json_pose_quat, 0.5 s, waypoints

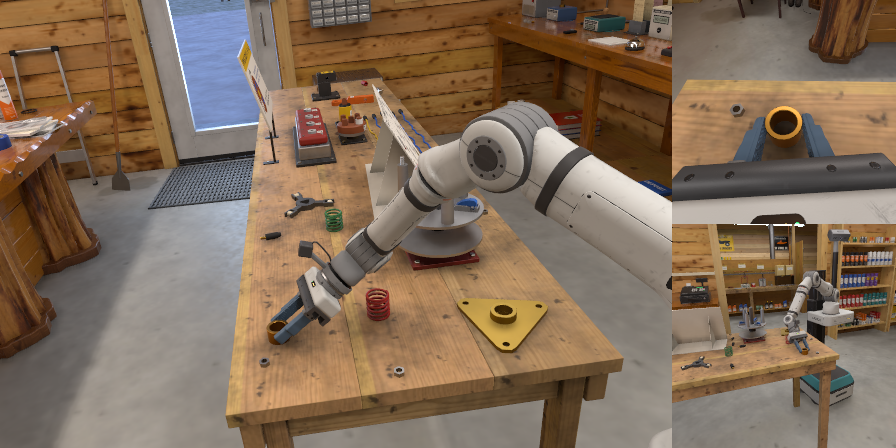R 509 -598 23, 82 -5 -58, -6 -100 0, 41. Base. Camera 585 226 638, -22 -87 -45, -95 29 -9
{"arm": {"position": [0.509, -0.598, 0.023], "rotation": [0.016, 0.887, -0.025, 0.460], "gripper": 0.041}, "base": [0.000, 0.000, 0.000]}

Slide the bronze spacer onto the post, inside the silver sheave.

{"arm": {"position": [0.500, -0.601, 0.054], "rotation": [0.019, 0.887, -0.032, 0.460], "gripper": 0.032}}
